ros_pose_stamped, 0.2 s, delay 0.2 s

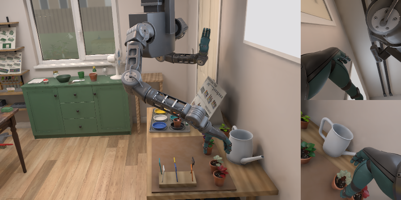R 569 -391 1041, 2 0 -100, 77 63 1, 85, tips 15 -3 124, 21 97 125, 4 97 126, -13 97 122. L 235 226 1481, 34 -84 42, -1 -45 -89, 96, tips 15 12 123, 21 -106 124, 4 -106 125, -13 -107 122. Base. Camera 893 -1374 1688, -54 77 -36, 83 56 -4
right_pose: {position: {x: 0.5687, y: -0.3909, z: 1.0412}, orientation: {x: 0.427, y: 0.904, z: 0.003, w: 0.007}}
right_gripper: {position: 0.0848}
right_thumb: {thumb_x: 0.0147, thumb_y: -0.0031, thumb_z: 0.1244}
right_index: {index_x: 0.0212, index_y: 0.0967, index_z: 0.1254}
right_middle: {middle_x: 0.0038, middle_y: 0.0968, middle_z: 0.1256}
right_ring: {ring_x: -0.0126, ring_y: 0.0973, ring_z: 0.1219}
left_pose: {position: {x: 0.2346, y: 0.2264, z: 1.4813}, orientation: {x: -0.151, y: 0.517, z: -0.838, w: 0.088}}
left_gripper: {position: 0.0960}
left_thumb: {thumb_x: 0.0151, thumb_y: 0.0120, thumb_z: 0.1231}
left_index: {index_x: 0.0211, index_y: -0.1057, index_z: 0.1242}
left_middle: {middle_x: 0.0040, middle_y: -0.1062, middle_z: 0.1253}
left_ring: {ring_x: -0.0125, ring_y: -0.1069, ring_z: 0.1215}
base: {forward: 0.0000, left: 0.0000, turn_left: 0.000}

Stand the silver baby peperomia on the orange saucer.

right_pose: {position: {x: 0.5681, y: -0.3895, z: 0.9833}, orientation: {x: 0.428, y: 0.904, z: 0.003, w: 0.007}}
right_gripper: {position: 0.0845}
right_thumb: {thumb_x: 0.0145, thumb_y: -0.0030, thumb_z: 0.1244}
right_index: {index_x: 0.0211, index_y: 0.0966, index_z: 0.1254}
right_middle: {middle_x: 0.0038, middle_y: 0.0969, middle_z: 0.1256}
right_ring: {ring_x: -0.0125, ring_y: 0.0968, ring_z: 0.1221}
left_pose: {position: {x: 0.2345, y: 0.2266, z: 1.4814}, orientation: {x: -0.151, y: 0.517, z: -0.838, w: 0.088}}
base: {forward: 0.0001, left: -0.0002, turn_left: 0.000}
